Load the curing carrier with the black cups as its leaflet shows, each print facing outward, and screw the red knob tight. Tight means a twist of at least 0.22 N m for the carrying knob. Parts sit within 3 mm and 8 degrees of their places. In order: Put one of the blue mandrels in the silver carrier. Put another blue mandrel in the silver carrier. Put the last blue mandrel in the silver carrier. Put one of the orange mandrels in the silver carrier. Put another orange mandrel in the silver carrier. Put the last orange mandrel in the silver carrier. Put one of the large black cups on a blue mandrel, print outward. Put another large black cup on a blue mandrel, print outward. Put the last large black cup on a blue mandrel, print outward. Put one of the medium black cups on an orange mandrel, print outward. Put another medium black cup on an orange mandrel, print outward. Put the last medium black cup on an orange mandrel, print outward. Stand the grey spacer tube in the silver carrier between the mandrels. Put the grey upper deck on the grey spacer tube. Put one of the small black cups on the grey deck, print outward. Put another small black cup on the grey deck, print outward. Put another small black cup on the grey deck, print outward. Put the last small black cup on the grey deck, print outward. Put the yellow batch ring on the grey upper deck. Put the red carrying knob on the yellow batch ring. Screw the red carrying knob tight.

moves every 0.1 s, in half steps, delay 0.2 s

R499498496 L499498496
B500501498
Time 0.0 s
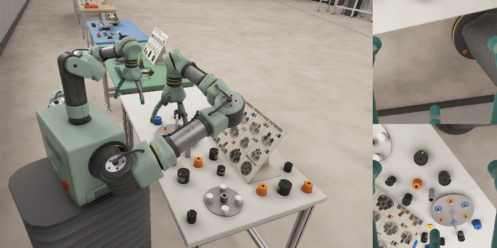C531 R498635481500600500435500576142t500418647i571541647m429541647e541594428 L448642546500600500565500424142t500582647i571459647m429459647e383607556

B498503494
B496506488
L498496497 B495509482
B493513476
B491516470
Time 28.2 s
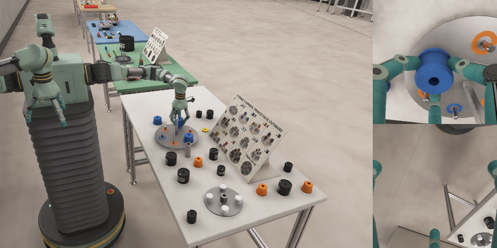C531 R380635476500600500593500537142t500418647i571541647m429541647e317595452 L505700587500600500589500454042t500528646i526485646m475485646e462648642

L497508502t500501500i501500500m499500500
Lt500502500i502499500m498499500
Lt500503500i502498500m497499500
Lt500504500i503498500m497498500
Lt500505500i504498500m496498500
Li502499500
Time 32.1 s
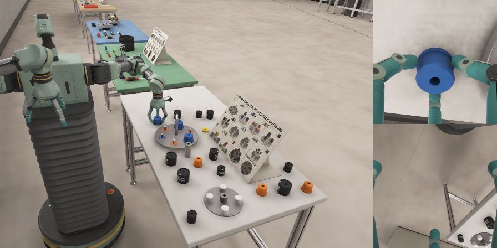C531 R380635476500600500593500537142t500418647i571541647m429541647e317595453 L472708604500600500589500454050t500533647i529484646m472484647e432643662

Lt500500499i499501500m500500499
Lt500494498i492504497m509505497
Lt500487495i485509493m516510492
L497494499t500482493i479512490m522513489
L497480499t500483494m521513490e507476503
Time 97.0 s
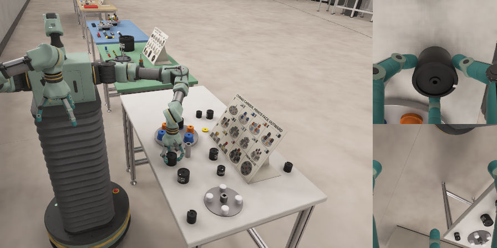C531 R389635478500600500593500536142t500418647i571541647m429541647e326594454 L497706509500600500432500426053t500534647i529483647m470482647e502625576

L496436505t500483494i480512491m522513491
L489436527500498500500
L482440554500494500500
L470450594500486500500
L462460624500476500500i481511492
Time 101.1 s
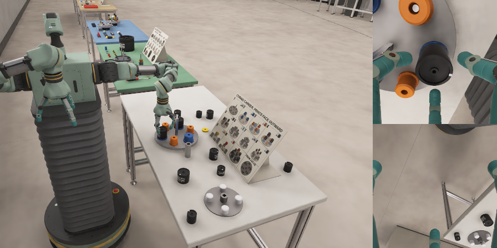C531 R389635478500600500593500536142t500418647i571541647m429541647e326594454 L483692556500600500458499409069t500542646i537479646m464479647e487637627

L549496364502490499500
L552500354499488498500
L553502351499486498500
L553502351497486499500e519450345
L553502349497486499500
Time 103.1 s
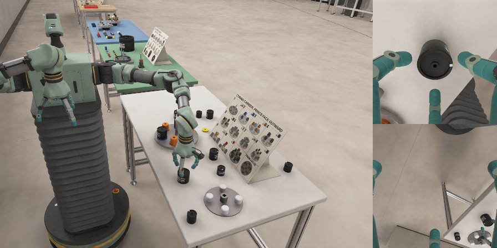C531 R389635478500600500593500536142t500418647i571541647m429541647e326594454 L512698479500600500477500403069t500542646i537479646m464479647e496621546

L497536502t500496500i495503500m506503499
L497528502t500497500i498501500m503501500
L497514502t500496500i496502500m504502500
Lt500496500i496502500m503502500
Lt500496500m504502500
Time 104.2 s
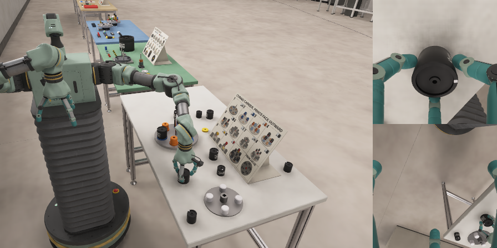C531 R389635478500600500593500536142t500418647i571541647m429541647e326594454 L512706479501600500477500403053t500535647i530482647m470482647e495626545

L497434502
L496428505500496500500t500484495m520511492
L498424511501492502500
L501422533501480502500
L502424559500466500500
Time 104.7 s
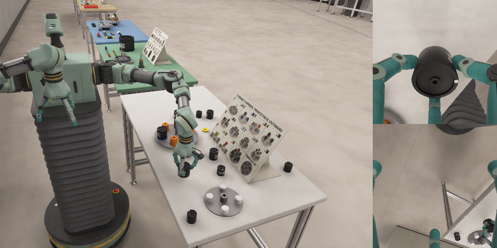C531 R389635478500600500593500536142t500418647i571541647m429541647e326594454 L512696479501600500478500403050t500533646i529484646m472483646e496620547

L506442596500442500500
L510464622500420500500
L512484640500404500500
L510496644500396500500
L510502644501394502500
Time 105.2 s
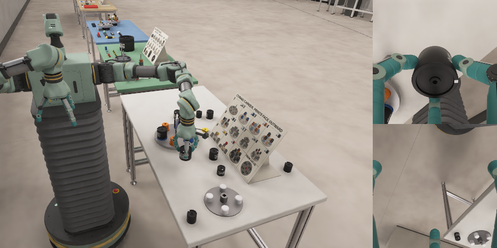C531 R389635478500600500593500536142t500418647i571541647m429541647e326594454 L514682494500600500510500401050t500533646i529484646m472483646e500614563

L510504644501394502500
L510502644503396501500
L510504644503400501500
L509508640500416500500
L508516631500436500500
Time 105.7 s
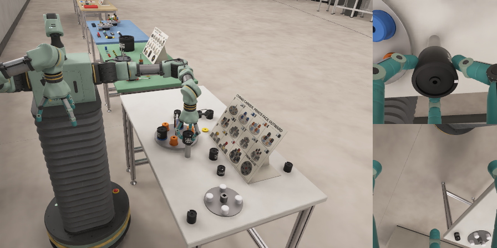C531 R389635478500600500593500536142t500418647i571541647m429541647e325594454 L517683526500600500579500438050t500533646i529484646m472483646e500622595

L505524599500460500500
L503530564503480501500e479528544
L500522532
hold
hold
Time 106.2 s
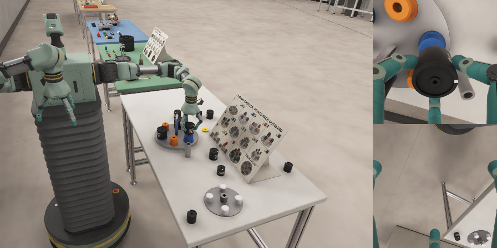C531 R389635478500600500593500536142t500418647i571541647m429541647e325594454 L519687551500600499598500480050t500533646i529484646m472483646e493632617

hold
hold
L497506502
L496516501499502498500
L496522501
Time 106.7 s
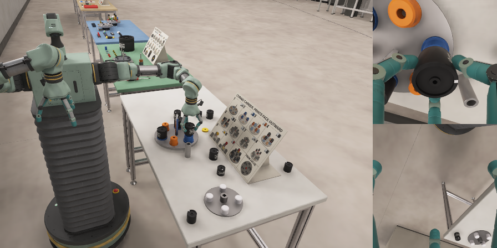C531 R389635478500600500593500536142t500418647i571541647m429541647e325594454 L519689553500600500598501480050t500533646i529484646m472483646e493633618

L496522501
L497528502
L498536501m519512492
L497536502
L498528501t500488497i485508495m514509495
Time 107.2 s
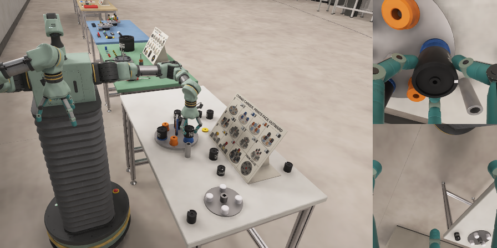C531 R389635478500600500593500536142t500418647i571541647m429541647e325594454 L519694553500600500598500479050t500533646i529484646m472483646e492633618

L498514501t500496499i495503499m505503499
Lt500501500i501500500m500499500
Lt500502500i502499500m499499500
L497498502t500503500i503499500m498498500
Lt500503500i503498500m497498500
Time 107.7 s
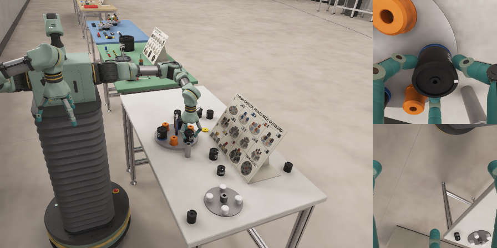C531 R389635478500600500593500536142t500418647i571541647m429541647e325594454 L519700553500600500598500479053t500535646i530483646m471483646e493634618

Lt500503500
Lm497499500
Li502499500
Lt500501500m498499500
hold
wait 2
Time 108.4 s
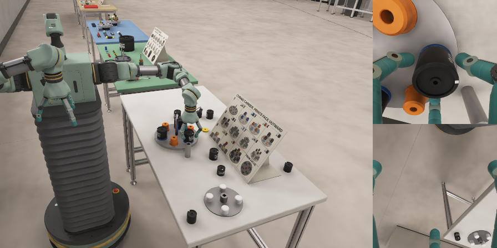C531 R389635478500600500593500536142t500418647i571541647m429541647e325594454 L519700553500600500598500479063t500539646i534480646m466480646e493634618

L497478499
L497460499
L502444496t500496499i494503499m506504499
L514442485500496500500t500498500i498501500m502501500
L542454459500492500500t500495499i494504499m506504499
L569472430500484500500t500500501i501499501m499499501
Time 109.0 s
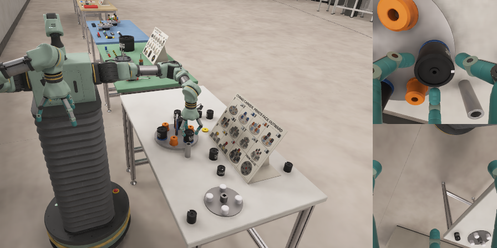C531 R389635478500600500593500536142t500418647i571541647m429541647e325594454 L519694552500600500598500479059t500538646i532481646m468481646e493633618

L596490407500476500500
L608502393502468499500t500502501e537440343
L606510397501468497500e527448335
L596514407501472497500m499500500e514472334
L571522431498482497500e504498368
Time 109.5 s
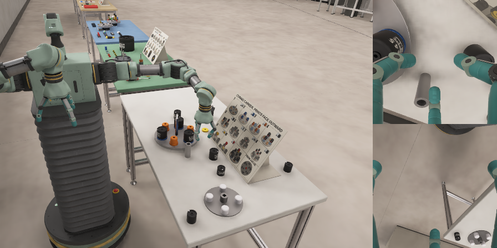C531 R389635478500600500593500536142t500418647i571541647m429541647e325594454 L537691535499600501600501495058t500537647i532481647m468481647e500624598

L546530454498490497500
L524524478
L508512494499498498500
L500500500
hold
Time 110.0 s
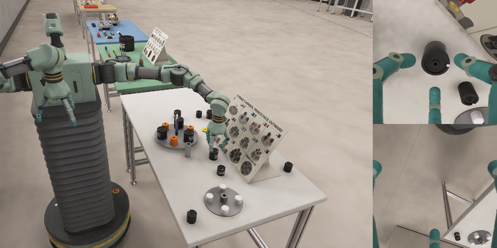C531 R389635478500600500593500536142t500418647i571541647m429541647e325594454 L551696522500600500600500506059t500537647i532481647m468481647e502622572

hold
hold
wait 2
L495496503
hold
hold
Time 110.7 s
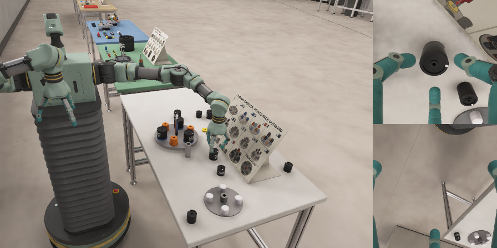C531 R389635478500600500593500536142t500418647i571541647m429541647e325594454 L551696522500600500600500507059t500537647i532481647m468481647e501622571

hold
L497508502
L497520502
L495534503
L494540502t500499500i500501500m501500500
L495536503t500495499i494504499m506504499
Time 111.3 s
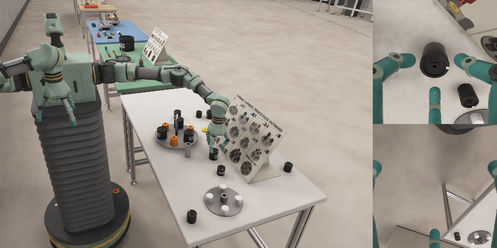C531 R389635478500600500593500536142t500418647i571541647m429541647e325594454 L551698522500600500600500507059t500537647i532481647m468481647e502623571

L497528502t500496500i497502500m503502500
L497514502t500495500i496502500m504503500
L496504501t500496500i496502500m504502500
Lt500495500i496502500m504502500
Lt500495500i496502500m504502500
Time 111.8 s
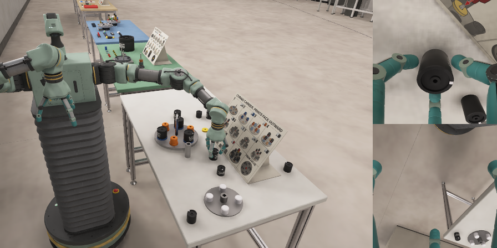C531 R389635478500600500593500536142t500418647i571541647m429541647e325594454 L551706522500600500600500507050t500533647i529484646m471484647e501627570

Lt500498500i496502500m504502500
Lt500497499i496503499m505503499
Lt500491497i488507495m513507495
Lt500484494i481511491m520511491
Lt500484493i480511490m520512490
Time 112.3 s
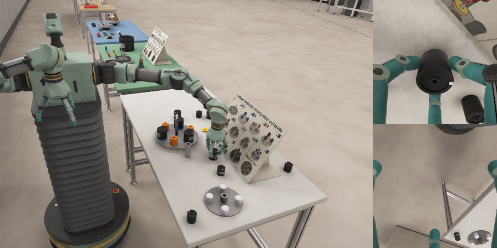C531 R389635478500600500593500536142t500418647i571541647m429541647e325594454 L551706522500600500600500507043t500529647i525485647m475485647e501627570

L497492502
L497478502t500485494
L497462502
L496446501
L493436505
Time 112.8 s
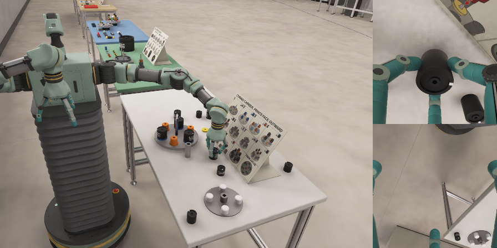C531 R389635478500600500593500536142t500418647i571541647m429541647e325594454 L551705522500600500600500507040t500528646i524486646m476486646e501626570

L484434523500496500500
L471436547500488500500
L454442581500470500500
L439448608500450500500
L426454629501430502500
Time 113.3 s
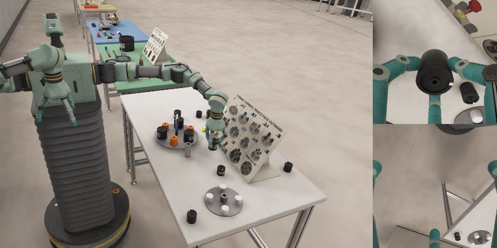C531 R389635478500600500593500536142t500418647i571541647m429541647e325594454 L548692527500600500599500511040t500528646i524486646m476486646e502621578

L419458636501416502500
L417460640501410502500
L419466639501412502500e444578626
L425488627501424502500e440568610
L436512611501442502500e440548595
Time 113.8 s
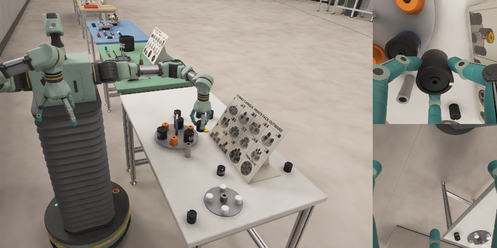C531 R389635478500600500593500536142t500418647i571541647m429541647e325594454 L532683555501600500578500563040t500528646i524486646m476486646e496630612

L455532575503464501500e457520564
L475540542503482501500e475510534
L489530515501492502500e492502510
Le498504501
hold
